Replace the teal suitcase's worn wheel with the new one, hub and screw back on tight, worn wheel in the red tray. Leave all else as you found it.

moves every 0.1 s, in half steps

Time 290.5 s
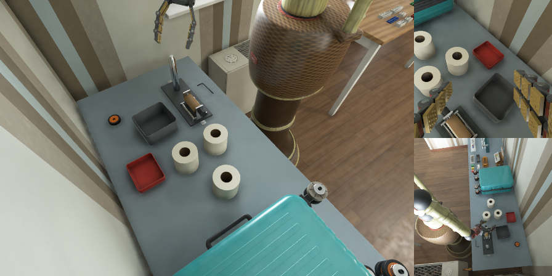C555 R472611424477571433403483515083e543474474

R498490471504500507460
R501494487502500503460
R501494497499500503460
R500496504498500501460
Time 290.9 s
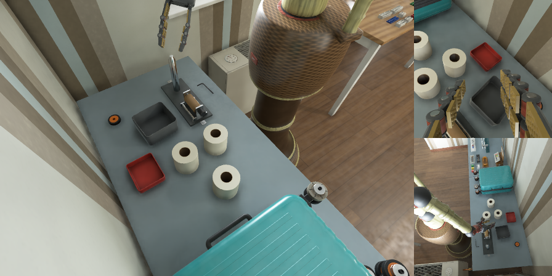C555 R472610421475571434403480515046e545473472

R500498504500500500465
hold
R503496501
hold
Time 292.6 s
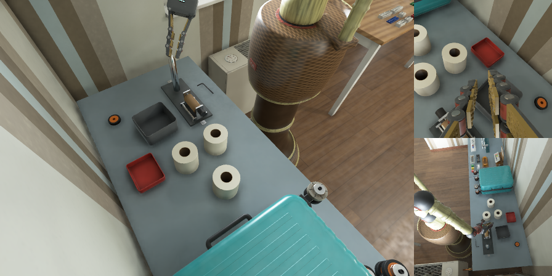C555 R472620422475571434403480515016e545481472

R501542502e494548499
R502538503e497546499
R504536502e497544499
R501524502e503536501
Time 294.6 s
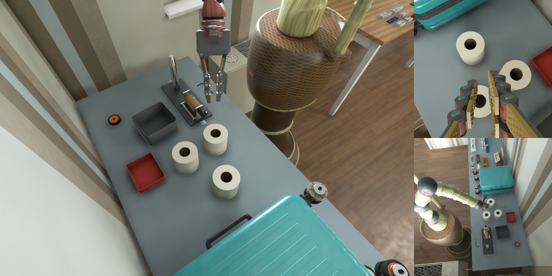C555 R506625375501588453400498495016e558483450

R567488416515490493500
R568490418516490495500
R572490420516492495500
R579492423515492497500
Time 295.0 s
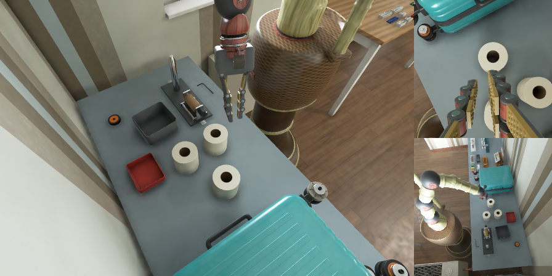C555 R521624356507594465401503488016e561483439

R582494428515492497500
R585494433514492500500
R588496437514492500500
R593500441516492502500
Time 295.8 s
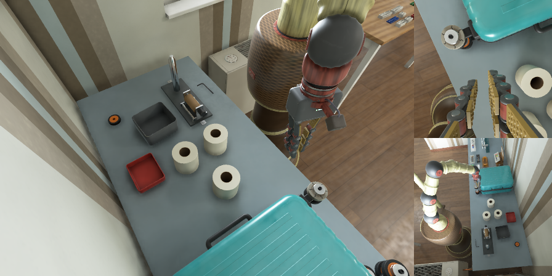C555 R560625328505599490403503477016e575490417

R594510447513494506500
R591526449513494506500
R581542453512494507500
R558562468506496506500
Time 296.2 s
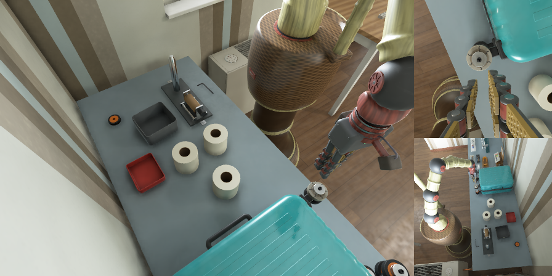C555 R578633317500600500404500473016e584499403

R532568484501496502500
R512554497
R502530503
R500512504
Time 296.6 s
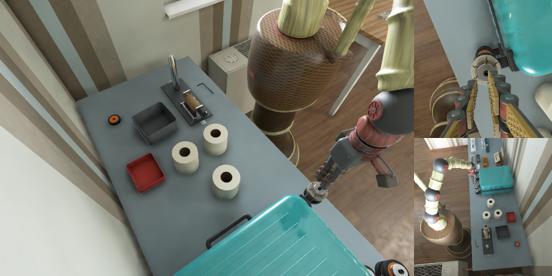C555 R580643316500600500404500472016e586505396

R502504503
hold
hold
hold
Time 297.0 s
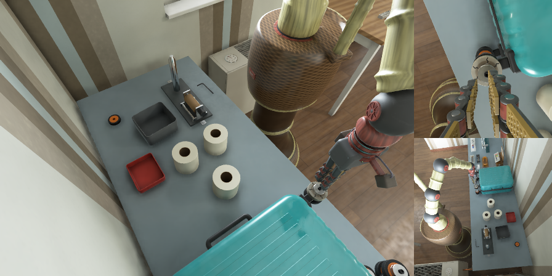C555 R580644315500600500404500472016e586506395

hold
hold
hold
R500496504
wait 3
R496516500500514500500
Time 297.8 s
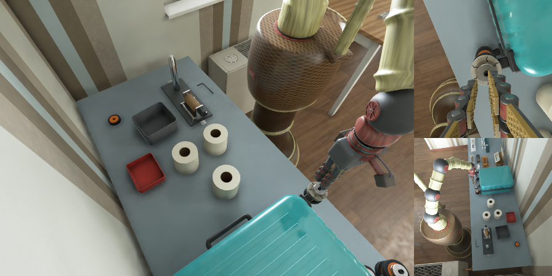C555 R580644315500600500404500473016e586506396

R492536498500524500500
R493538500500518500500
R498522501
R500510504
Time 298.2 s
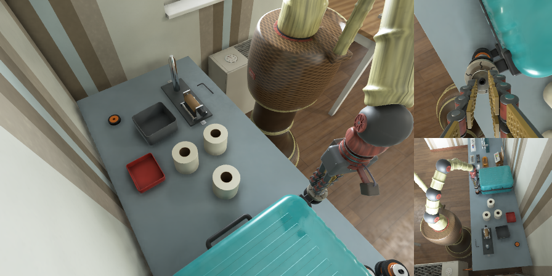C555 R579651315500600500401500483016e585510392

R502502506
hold
R502500503500502500500
hold
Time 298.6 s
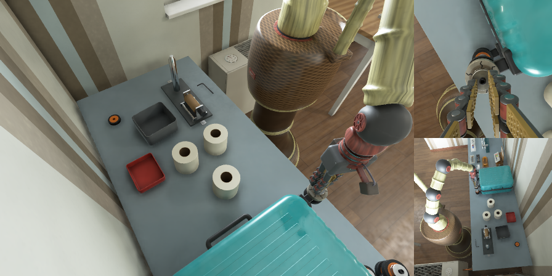C555 R579652315500600500401500484016e585510392

R501500502500500500500
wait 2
R501498502
R501496502500500500492
R501494502500500500492
R501496502500500500492
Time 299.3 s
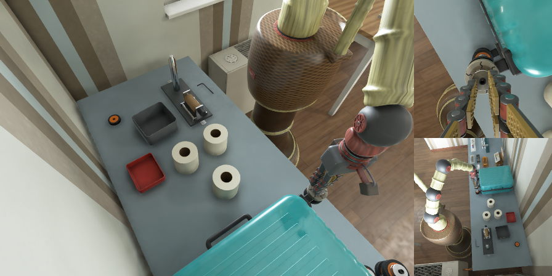C555 R579651315500600500401500484016e585510392

hold
hold
R500494504498500501488
hold
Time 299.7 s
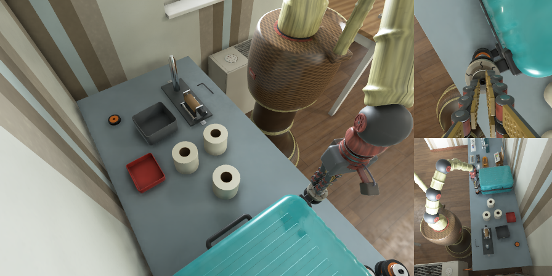C555 R579652315500600500401500484008e585510392

hold
hold
hold
R500494504500492500500
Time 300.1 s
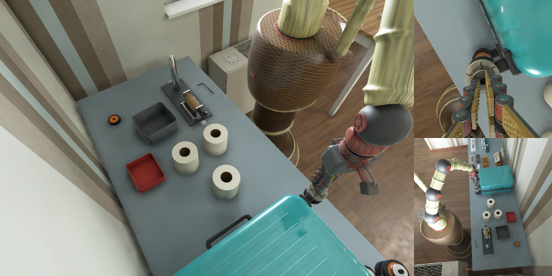C555 R579652315500600500401500483007e585510392

R498494504500450500500
R496494500500406500500
R496494500500384500500
R494496499500380500500
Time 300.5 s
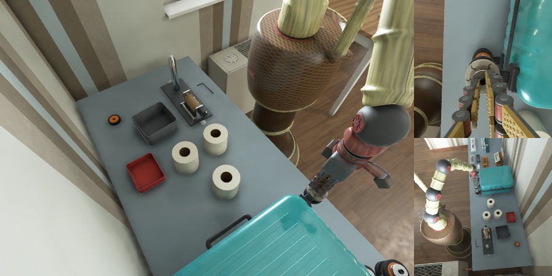C555 R578651314500600500433500426007e584510392

R496496498500378500500
R498496497500378500500
R500496496500378500500
R501496497500378500500
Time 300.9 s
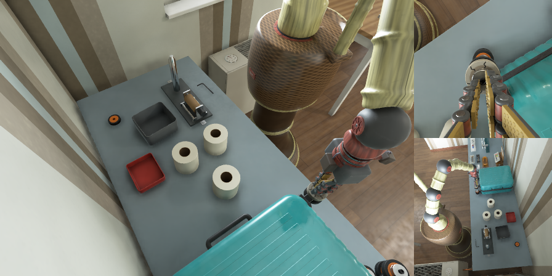C555 R578651313500600500516500401007e584511391

R502496496500378500500
R503496498500380500500
R504496500499380498500
R504496500499380498500
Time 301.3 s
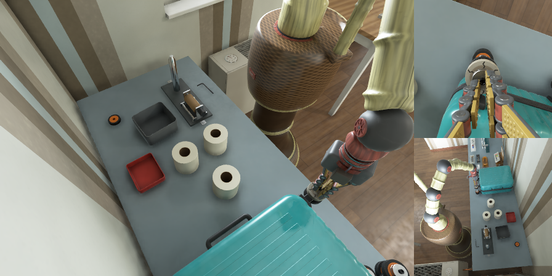C555 R578651312501600500587500450007e584512391

R506496501500380500500
R507496503498380501500
R507496503500380500500
R508496505500380500500
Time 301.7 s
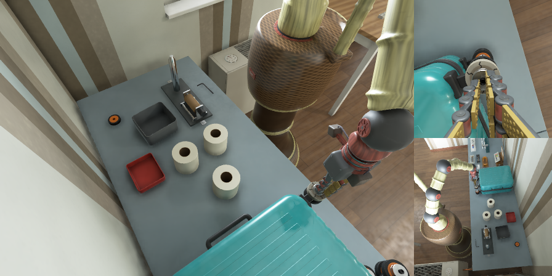C555 R580651312500600500594500535007e585512391

R506496506500378500500
R505496508500378500500
R504496509500380500500
R504496509500380500500
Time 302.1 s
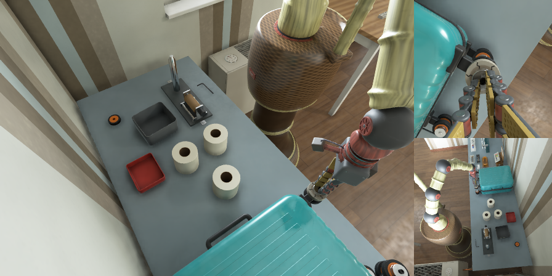C555 R581651313500600500531500595007e586511392

R501496509500380500500
R499496510500380500500
R499496510500380500500
R498496508500380500500
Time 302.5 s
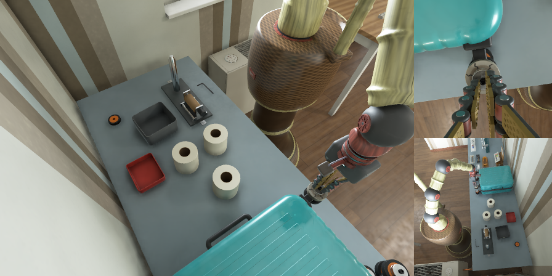C555 R581651314500600500446500584007e585511392

R495496508500380500500
R495498508500386500510
R497498507500422500508
R499498506501464502500
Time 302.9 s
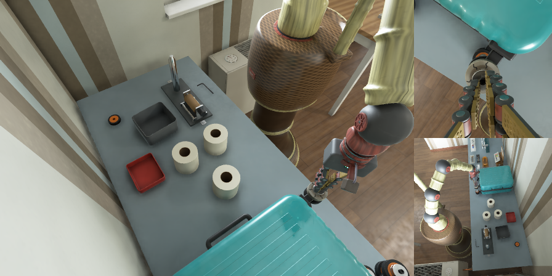C555 R580651315500600500405501532009e585511393

R500498504501488502500
R502498503
hold
hold
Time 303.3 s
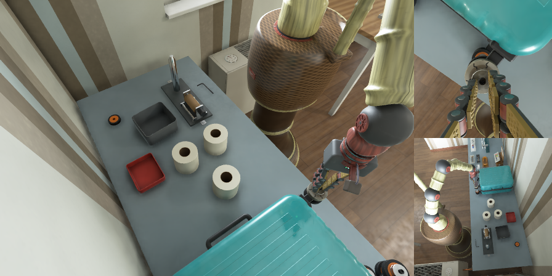C555 R580651315500600500404500529015e585511393

hold
hold
R503494501498550501500
R506492498498600501500
R506492498500620500500
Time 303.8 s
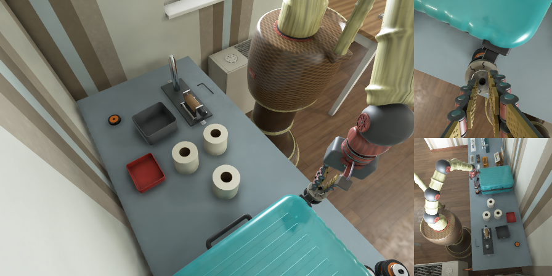C555 R580651314500600500420500561015e585511393

R506494498500622500500
R505496497500622500500
R504496495498622501500
R501496494498622501500
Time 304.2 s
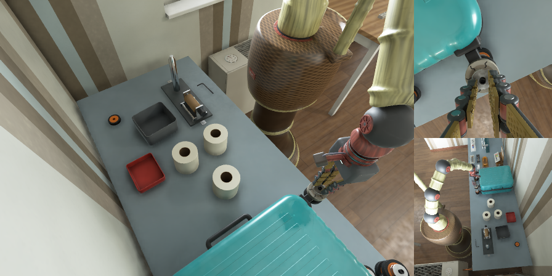C555 R581651313500600500498500600015e586511392

R500496496500620500500
R496496498500620500500
R496498498500622500500
R497496499500622500500
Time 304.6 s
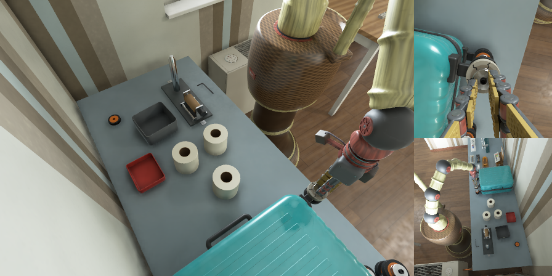C555 R580651312500600500577500564015e585512392

R496496500500622500500
R494496502500622500500
R493496504500620500500
R494496506500620500500
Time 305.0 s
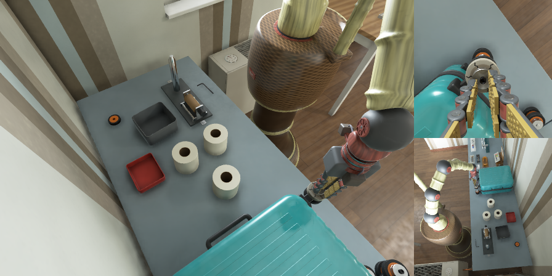C555 R579651312500600500598500481015e585512392

R495496508500622500500
R497496507501622502500
R497496507501622502500
R498498508498620501500
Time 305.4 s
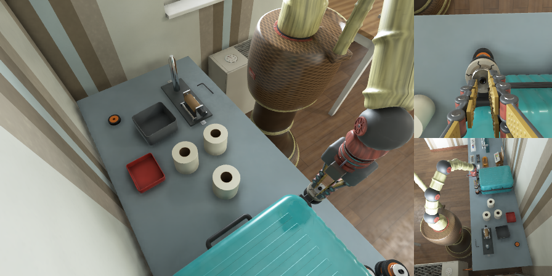C555 R578651312500600500546500411015e584512392

R499498510498620501500
R501498509500622500500
R503498508500622500500
R505500508500622500500
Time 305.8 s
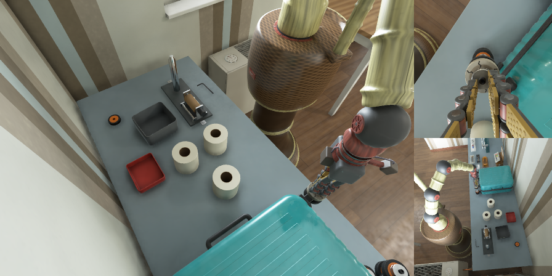C555 R577651314500600500460500409015e584512393

R505498508500622500484
R507496507500620500500
R506494506498612501500
R505496504499572503500
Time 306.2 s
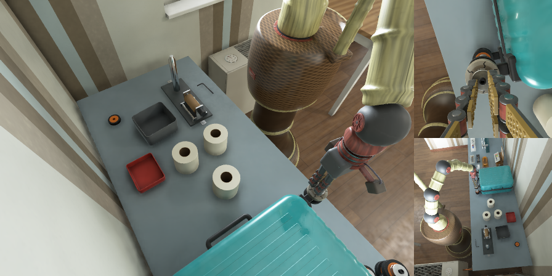C555 R579651315500600500404500472012e585511393

R502496503500528500500
hold
hold
hold
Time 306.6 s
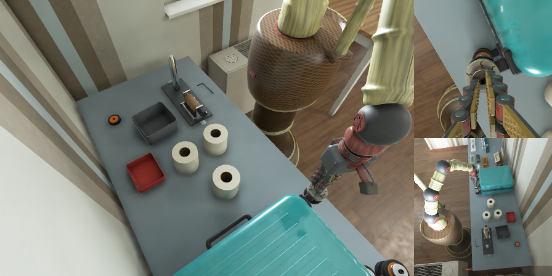C555 R579651315500600500401500484009e585511393

hold
R498496501500450500500
R496496500500400500500
R494496499498382501500
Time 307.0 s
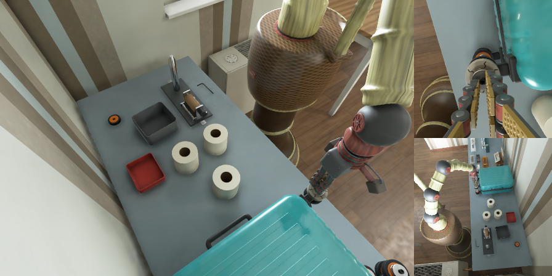C555 R578651315500600500413500451008e584512393

R496496498498380501500
R498496497500380500500
R498496497500380500500
R500496496498380501500
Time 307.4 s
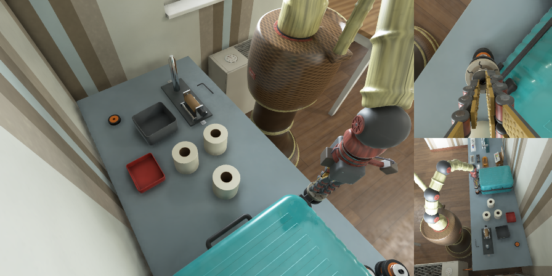C555 R578651314500600500483500401008e584512393

R502496496499380498500
R502496496499380498500
R503496498499380498500
R506496498498380501500
